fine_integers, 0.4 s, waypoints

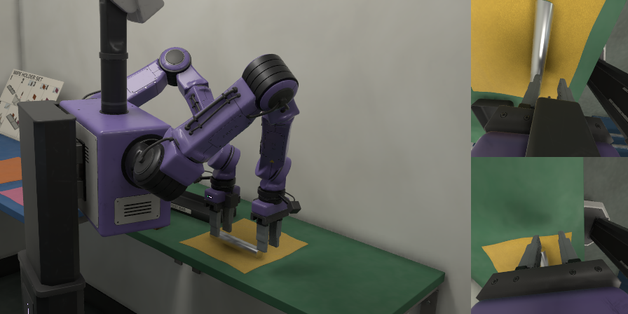R 392 -185 76, 1 0 -100, -96 -29 -1, 36. L 350 -13 55, 0 0 -100, -96 -29 0, 37. Base. Camera -408 -1341 724, 49 82 -29, 87 -50 5
39209,-18461,7552,-25166,18755,-97,3569,34982,-1256,5450,25188,-18759,105,3675,0,0,0

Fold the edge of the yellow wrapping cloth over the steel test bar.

34214,-13009,2401,-25153,18737,-56,3569,29555,2354,2165,25178,-18772,52,3676,3,0,-1
